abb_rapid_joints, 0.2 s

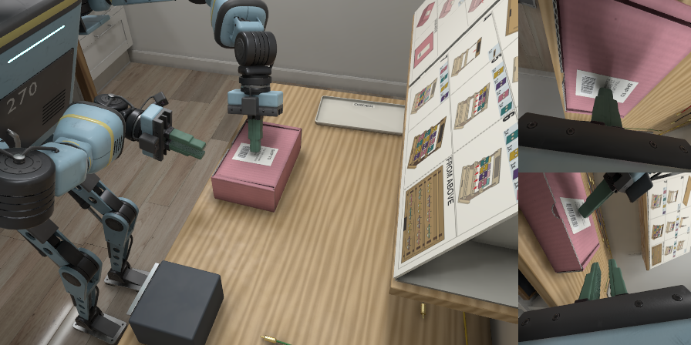R joints 109 18 -108 122 -1 -104 17, 526 -39 123, 98 -2 -21, 21 -1 98, 14. L joints 123 21 -107 73 113 -57 -43, 620 48 85, 11 -40 -91, 99 4 10, 0. Torso joints 414. Base. Camera 879 -624 682, -26 68 -69, 95 32 -3
T_ROB_R: MoveAbsJ [108.6,18.0,-108.1,122.1,-0.6,-104.4,17.3], vmax, fine, tool0;
T_ROB_R: g_MoveTo 14.3;
T_ROB_L: MoveAbsJ [123.5,21.1,-106.9,73.4,113.2,-56.6,-43.2], vmax, fine, tool0;
T_ROB_L: g_MoveTo 0.0;
Set_torso [413.8];
Set_base [0.0,0.0,0.0];

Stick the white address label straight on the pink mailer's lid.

T_ROB_R: MoveAbsJ [108.5,17.9,-108.1,121.9,-0.6,-104.4,17.3], vmax, fine, tool0;
T_ROB_L: MoveAbsJ [125.6,23.0,-108.2,78.8,112.9,-55.2,-40.0], vmax, fine, tool0;
Set_base [-0.2,0.0,0.0];
